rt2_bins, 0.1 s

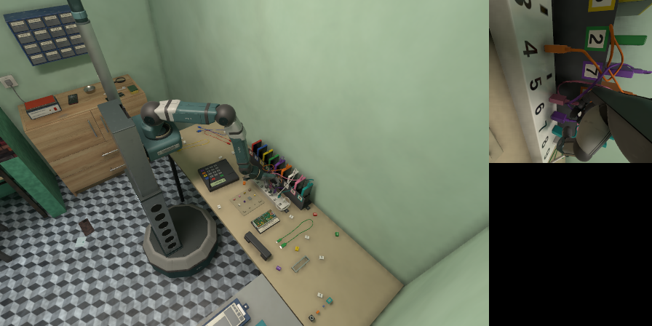R 511 -433 65, 5 -77 -63, 100 8 -1, 11, tips 18 29 106, 17 65 108, 7 44 75. Base. Camera -174 -1052 1249, 41 55 -73, 82 -58 1

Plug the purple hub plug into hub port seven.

0 128 128 128 128 128 128 246 128 128 128 128 128 128 128 128 128 128 128 128
